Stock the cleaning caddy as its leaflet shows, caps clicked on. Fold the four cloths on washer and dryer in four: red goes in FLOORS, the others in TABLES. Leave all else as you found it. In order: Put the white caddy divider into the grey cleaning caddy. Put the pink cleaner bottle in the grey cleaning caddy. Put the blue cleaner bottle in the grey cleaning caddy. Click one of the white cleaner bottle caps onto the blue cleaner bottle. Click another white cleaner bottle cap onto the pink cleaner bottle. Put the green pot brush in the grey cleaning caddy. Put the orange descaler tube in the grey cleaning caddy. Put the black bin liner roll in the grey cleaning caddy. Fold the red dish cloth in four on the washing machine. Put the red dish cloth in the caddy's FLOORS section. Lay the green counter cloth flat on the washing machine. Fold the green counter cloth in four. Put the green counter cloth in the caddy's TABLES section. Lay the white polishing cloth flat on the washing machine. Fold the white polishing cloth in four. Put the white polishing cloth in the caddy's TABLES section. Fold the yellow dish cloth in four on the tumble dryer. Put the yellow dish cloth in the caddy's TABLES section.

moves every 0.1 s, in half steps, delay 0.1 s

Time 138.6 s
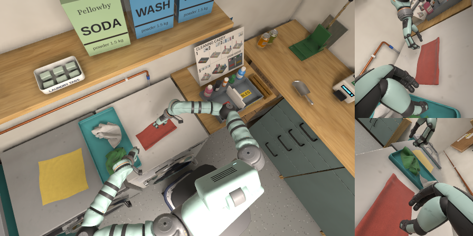C567 R486785358494600500410494457031t512517604i518560605m503561605e581739362 L454773307500600500484500401031t513482605i518439605m503439605e424716216

R480494502501468494500
R489494498499482496500
R498496498500494498500
hold
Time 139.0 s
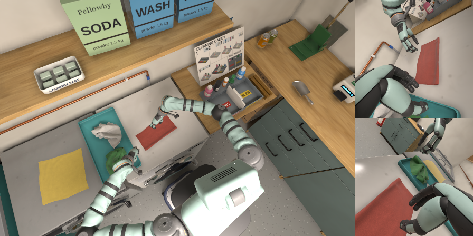C567 R481784358498600498421497438031t512517604i518560605m503561605e570737360 L454773307500600500484500401031t513482605i518439605m503439605e424716216

R504496499
hold
hold
hold
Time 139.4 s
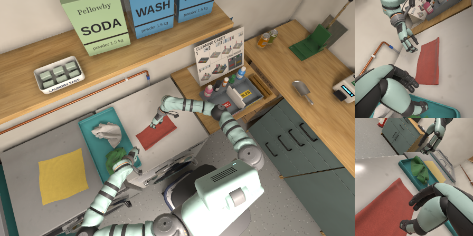C567 R481784358498600498422498438031t512517604i518560605m503561605e570737360 L454773307500600500484500401031t513482605i518439605m503439605e424716216

R504496499
hold
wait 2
R499516496t500495500i500506500m500506500
R495536493500502500500t500490500i500511500m500511500
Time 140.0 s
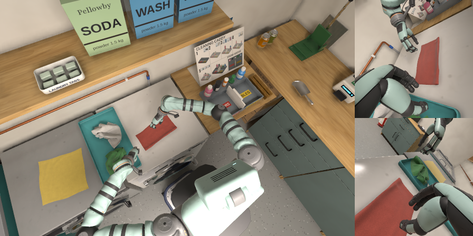C567 R481784358498600498422498438031t512517604i518560605m503561605e570737360 L454773307500600500484500401031t513482605i518439605m503439605e424716216

R494544491
R494542491
R494542489502502502500
R494540491i500501500
